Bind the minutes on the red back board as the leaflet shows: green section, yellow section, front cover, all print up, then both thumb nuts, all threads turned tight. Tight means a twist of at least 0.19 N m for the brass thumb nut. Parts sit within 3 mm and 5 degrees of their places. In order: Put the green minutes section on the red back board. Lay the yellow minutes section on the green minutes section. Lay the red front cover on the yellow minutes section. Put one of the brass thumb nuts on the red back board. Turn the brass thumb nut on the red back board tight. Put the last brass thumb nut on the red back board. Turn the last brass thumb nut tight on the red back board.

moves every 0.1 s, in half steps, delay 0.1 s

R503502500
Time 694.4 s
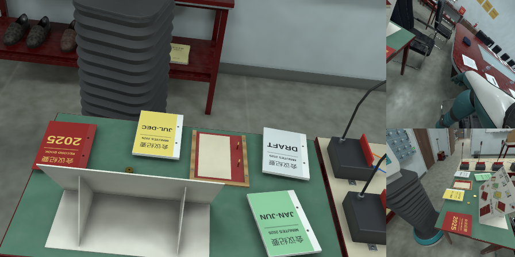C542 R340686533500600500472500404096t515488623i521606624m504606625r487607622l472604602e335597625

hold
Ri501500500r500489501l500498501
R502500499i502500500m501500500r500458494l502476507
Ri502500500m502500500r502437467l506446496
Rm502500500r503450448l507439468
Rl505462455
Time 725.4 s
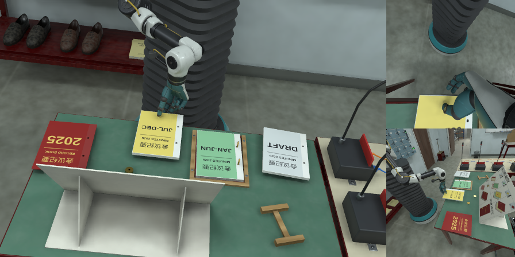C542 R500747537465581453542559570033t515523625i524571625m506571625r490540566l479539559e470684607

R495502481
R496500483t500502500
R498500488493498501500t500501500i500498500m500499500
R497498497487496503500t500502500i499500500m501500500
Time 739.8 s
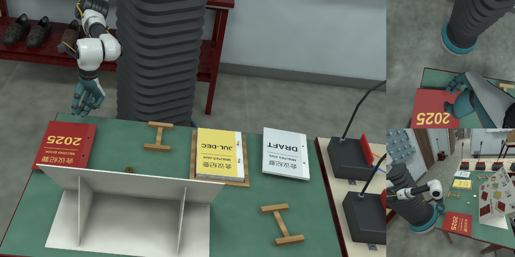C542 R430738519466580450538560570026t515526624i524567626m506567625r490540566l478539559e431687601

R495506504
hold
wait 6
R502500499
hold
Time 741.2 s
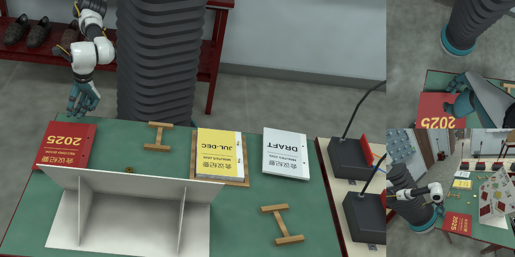C542 R428739519466581451539559571026t515526624i524567626m506567625r490540566l478539559e431687600

R501530502502498499500
R501536502
R500534497
R499526493
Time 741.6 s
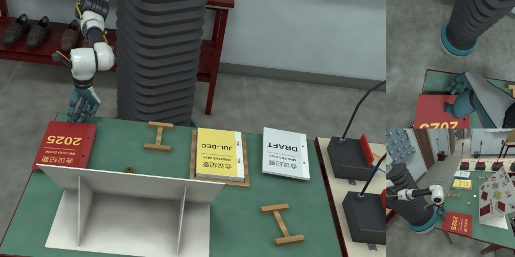C542 R428746519467581452539558572026t515526624i524567626m506567625r490540566l478539559e433688600

R497514487
R496506483
R495504481m500501500
R496504483498500501500m501502500
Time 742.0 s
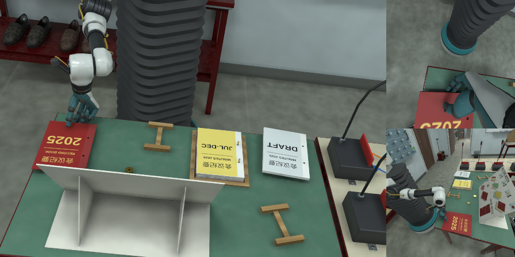C542 R427747515467581452539558572026t515526624i524567626m506566625r490540566l478539559e436686596

R497502490491498502500
R499500496483494501500
R497496503474492503500m500503501
R498494507467490504500t500501500i499499500m500502502
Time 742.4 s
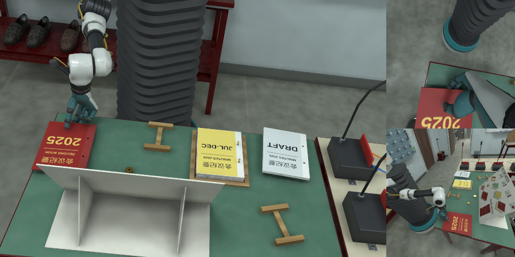C542 R427747513468576443536565567027t515526625i524568626m507567625r490540566l478539559e433688600

R499494508463486503500m500501501
R501492510463482503500i499498499
R501492507469478503500t501505499i500496499m499497499
R501492507474474503500t500501500i500499500m500498500
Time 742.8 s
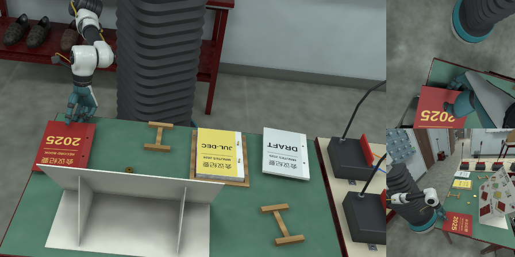C542 R427744514475559423527581553024t515528624i523566625m507568626r490540566l478539559e422692614

R500492503481468505500t501509498i500496499m500495498r500500499l500500499
R500494503484464506500t501518494i499492497m500491496r500500497l500500497
R500496503485464507500t503529488i498486495m499485493l501500497
R501498504485468507500t503527487i498486495m499486494r500500497l501501497
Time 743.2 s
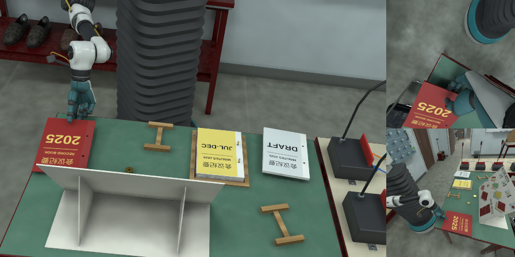C542 R427743514492548413512588547000t516544620i523558623m506560622r490540563l479539557e415691620

R501500504486478509500t503521489i499488496m499488495r500500497l501501498
R503500503486488509500t503522488i498487495m499487494l500500498
R503502503488494508500t504525486i498483494m499484493r500500497l500500498
R503500503485498504500t504526485i498482493m499483492l500500498
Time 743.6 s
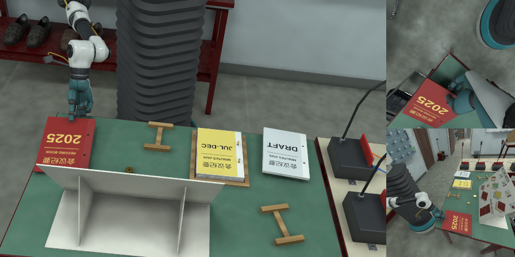C542 R428742514500539408502592539000t516545620i522558623m505558623r490540560l479540554e413691625

R501498502484500503500t504527484r500501497l500501498
R501496502483500501500t504529483i496482492m501484492l500501498
R502492499477500501500t502530482
R502490499473500499500t502531482r499501499l500501499
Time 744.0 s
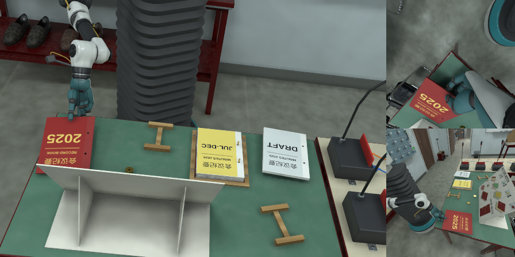C542 R427741514499527404500596527000t518543621i527556624m501555623r491541557l478541552e412692629

R502486496469500500500
R500482497466500500500
R503468500469500500500t502533480m504486492r500501499
R504454505476500499500
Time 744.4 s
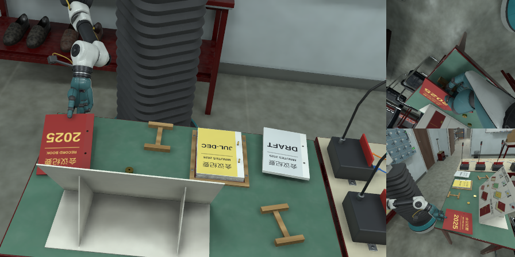C542 R427736513499507400500600507000t518542622i527555623m502554623r490542557l478542551e412693634

R504438507
R502434512493500501500i493483492m500488494r500501499
R502444509
R502462506
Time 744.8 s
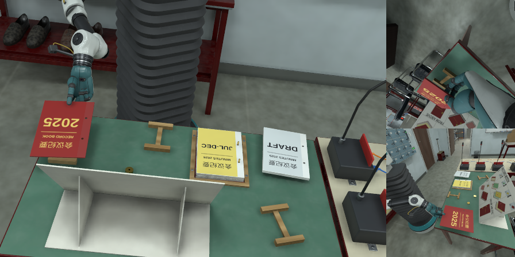C542 R428723515499500400500600500000t518542622i525555624m508555623r490543556l478542551e404688636

R501480502500500500500t501534479m498489494
hold
hold
hold
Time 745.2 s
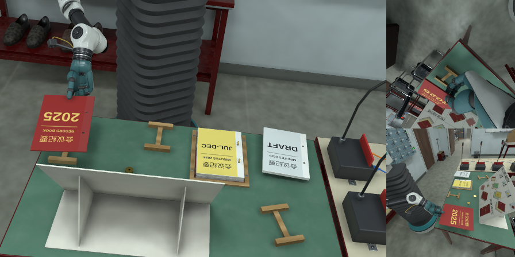C542 R428720515499501400500600501000t517542622i524555624m507556623r490543556l478542551e402686635

B502502503
B506507513
B513514528
R507500499498500501500 B519522543
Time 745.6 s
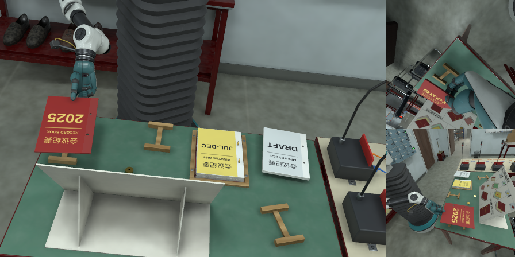C542 R437720512503500400501600501000t517542622i524555624m507556623r490543556l478542551e407686631

B525529555
B529535565
B532538572
B533540575
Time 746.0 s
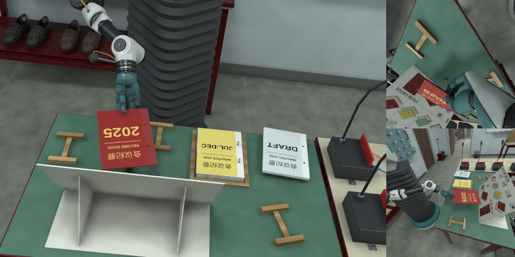C542 R485720501521500402500600500000t517542622i524555624m507556623r490543556l478542551e434687613

B533539575
B531538573
B528534565
B525530556
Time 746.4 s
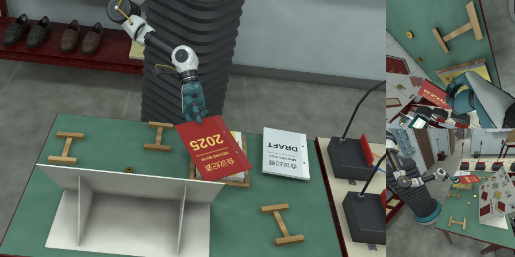C542 R541721500541500409500600500000t517542622i524555624m507556623r490543556l478542551e467687598

B520522543
B514515529
B506507514
hold
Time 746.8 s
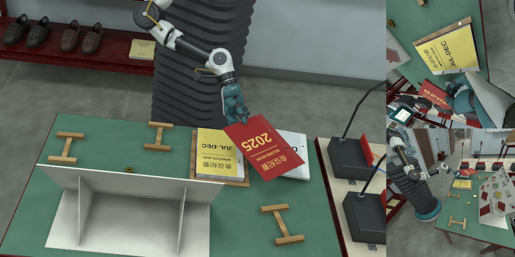C542 R566721503549501413500600500000t517542622i524555624m507556623r490543556l478542551e483687594

hold
hold
hold
hold
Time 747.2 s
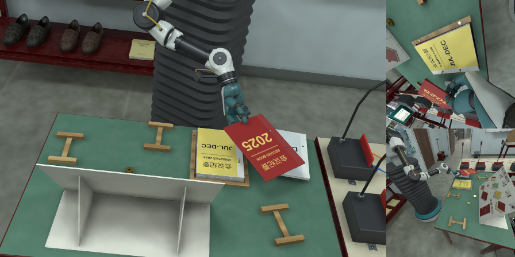C542 R565720503549500413500600500000t517542622i524555624m507556623r490543556l478542551e483686594

hold
hold
R495496504500506500500
R489492509500512500500
R482492515501520502500
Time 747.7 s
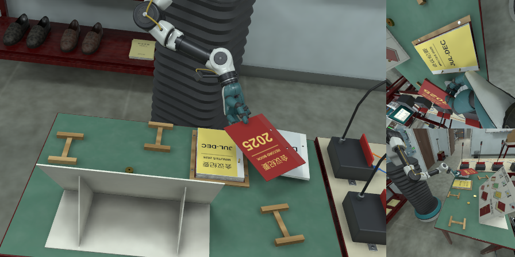C542 R564720503547501412500600501000t517542622i524555624m507556623r490543556l478542551e483686594

R474496522503528503500
R472506529501536504500t503534478m498489495
R472518534500538503500
R474530540498538501500
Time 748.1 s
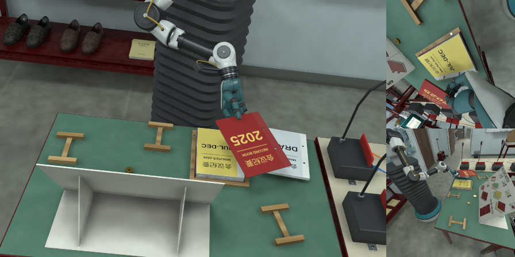C542 R558720507528503404498600503000t517542622i524555624m507556623r490543556l478542551e486692601

R474542543498538501500
R479552544498536501500
R482558544497532503500
R488550536497524503500
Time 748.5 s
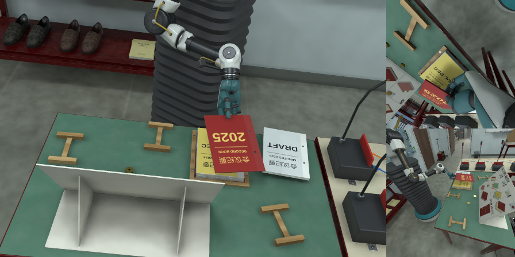C542 R552729516503503400497600503000t516543621i524555624m506556623r490543556l478542551e496700613

R492536525498516501500
R498518513498508501500
hold
R501502502
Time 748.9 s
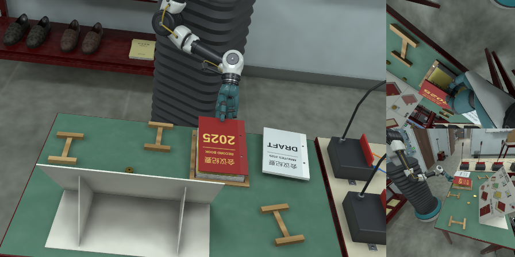C542 R550735520492502400496600502000t516543621i524555624m506556623r490543556l478542551e499702617

hold
hold
hold
hold
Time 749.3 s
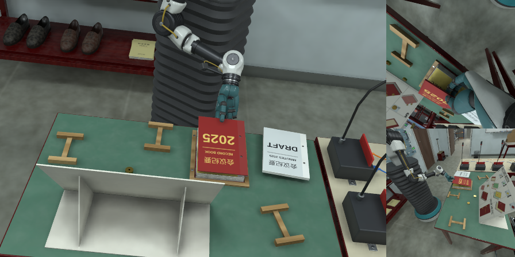C542 R550735520493502400496600502000t516543621i524555624m506556623r490543556l478542551e499702617

R501504502499502498500
R501508502497504497500
R503514503499504496500
R503516503502504496500
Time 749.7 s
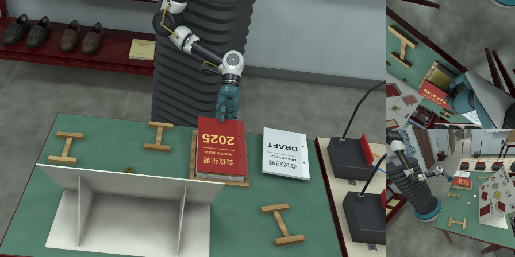C542 R549736520491502400498600502000t516543621i524555624m506556623r490543556l478542551e500702617

R501514502507504496500
R500510500517502499500
R500504500526500499500
R502502499533500499500t504534478i496481491
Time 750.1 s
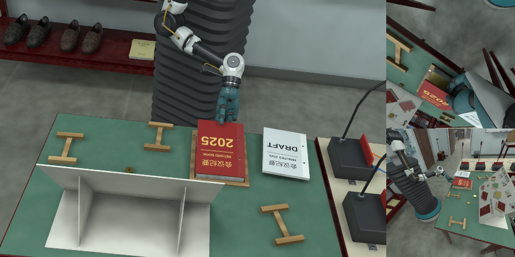C542 R549739520489510401500599510000t516543621i524556624m506556623r490543556l478542551e500701615

R500502497534500497500
R500502497536500499500
R502502499534500500500t505532480i501482492m499488494
R503502497534500500500
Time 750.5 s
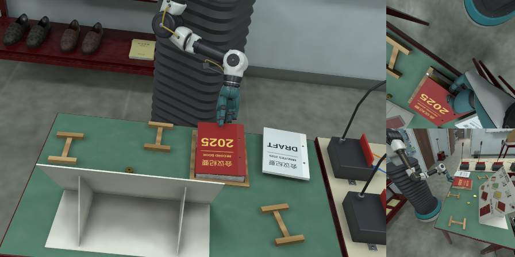C542 R549740520490534406501594534000t515545620i518557624m506556624r490543556l478542551e499699606

R502502496534500497500
R502502496531500497500t504530481i502480491m500486493
R500502497526500499500
R502502499516500500500t504528482i501479490m501484491
